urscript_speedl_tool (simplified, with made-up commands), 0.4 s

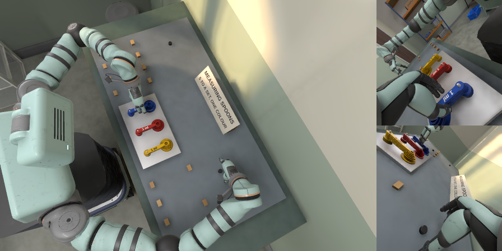R 202 833 75, 0 100 0, -17 0 99, 59, tips 13 -10 103, 13 87 105, 5 37 62. L -143 832 334, 1 100 -1, -46 2 89, 25, tips 12 -20 105, 18 -58 106, 3 -59 105. Base. Camera 898, 7 95 29, 100 -8 0

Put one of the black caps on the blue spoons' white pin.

right: speedl(in_tool([0.000, 0.000, 0.000, 0.00, 0.00, 0.00]), a=5)
right: rq_move(66)
right: set_thumb([0.000, 0.000, 0.000])
right: set_index([0.000, 0.000, 0.000])
right: set_middle([0.000, 0.000, 0.000])
left: speedl(in_tool([-0.024, 0.095, -0.071, 0.00, 0.00, 0.00]), a=5)
left: rq_move(174)
left: set_thumb([0.000, 0.000, 0.000])
left: set_index([0.000, 0.000, 0.000])
left: set_middle([0.000, 0.000, 0.000])
set_base([0.000, 0.000, 0.000])
